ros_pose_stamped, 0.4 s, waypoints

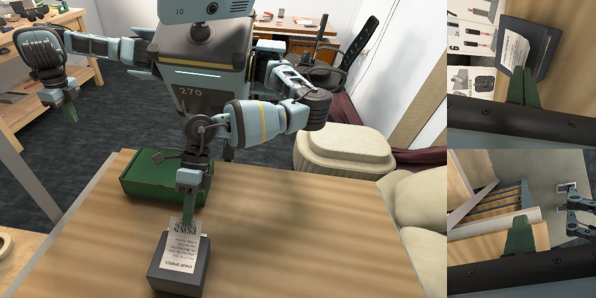R 419 -361 177, 0 1 -100, -100 -3 0, 0. L 676 120 145, 63 2 -77, -77 -4 -63, 0. Base. Camera 953 248 627, -74 -13 -66, -20 98 3
right_pose: {position: {x: 0.4193, y: -0.3606, z: 0.1766}, orientation: {x: -0.718, y: 0.696, z: 0.003, w: 0.003}}
right_gripper: {position: 0.0000}
left_pose: {position: {x: 0.6763, y: 0.1199, z: 0.1446}, orientation: {x: -0.681, y: 0.650, z: -0.235, w: 0.241}}
left_gripper: {position: 0.0002}
base: {forward: 0.0000, left: 0.0000, turn_left: 0.000}

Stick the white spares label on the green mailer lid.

right_pose: {position: {x: 0.4192, y: -0.3606, z: 0.1767}, orientation: {x: -0.718, y: 0.696, z: 0.002, w: 0.004}}
left_pose: {position: {x: 0.6944, y: 0.1202, z: 0.2151}, orientation: {x: -0.680, y: 0.650, z: -0.237, w: 0.242}}
base: {forward: -0.0001, left: 0.0000, turn_left: 0.000}
